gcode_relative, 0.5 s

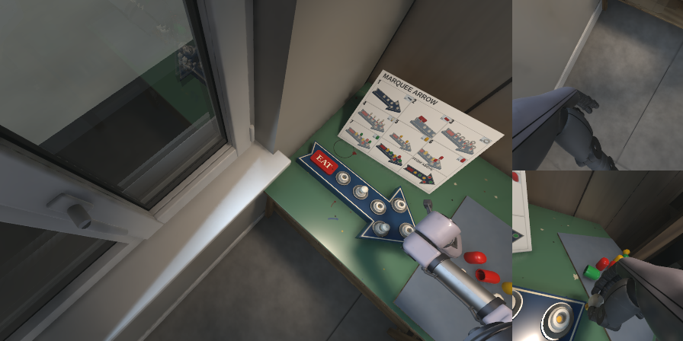R 138 -576 914, 0 0 -100, -46 -89 0, 17, tips 15 31 123, 22 63 125, 5 64 124, -12 42 56, -27 39 52. L -168 256 660, -79 -9 -61, -61 -3 79, 96, tips 15 12 123, 26 -105 124, 5 -106 125, -16 -106 122, -40 -102 103. Base. Camera 214 -15 1733, 35 -10 -93, -27 -96 0

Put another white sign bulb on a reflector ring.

T1 G91 G1 X104.9 Y52.5 Z11.3 A-0.2 B-0.2 C19.4 S2.4
T1 M100 (ring) -0.1 0.8 -0.9
T1 M100 (little) -0.2 1.0 -1.2
